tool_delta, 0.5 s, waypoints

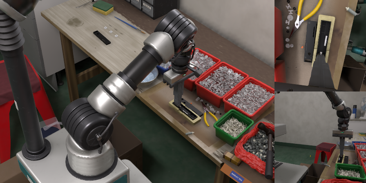R 147 1267 1329, 0 100 0, -78 0 -63, 0. Camera 1304, -1 67 74, 100 1 0

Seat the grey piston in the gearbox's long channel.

R512504482500492491518
